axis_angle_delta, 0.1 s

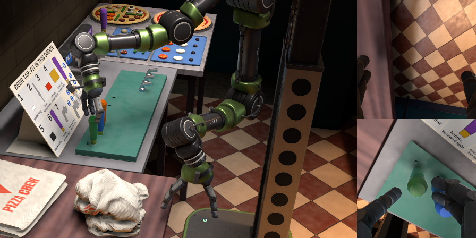R 556 206 112, -1 0 -100, 64 -77 0, 43, tips 0 -31 146, 12 29 147, -12 29 147. L 183 517 27, 10 17 -98, -100 -1 -10, 126, tips 0 75 145, 12 -74 147, -12 -74 147. Base. Camera 107 1697 994, 9 -86 -50, -99 -14 6

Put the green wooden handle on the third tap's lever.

right position: 0.0 -0.1 -3.2; rotation: 0.39 -0.92 0.06 0.1; thumb: 0.0 0.0 0.0; index: 0.0 0.0 0.0; middle: 0.0 0.0 0.0
left position: 0.0 0.0 0.0; rotation: 0.65 0.75 -0.13 0.1
base: 0.0 0.0 0.0
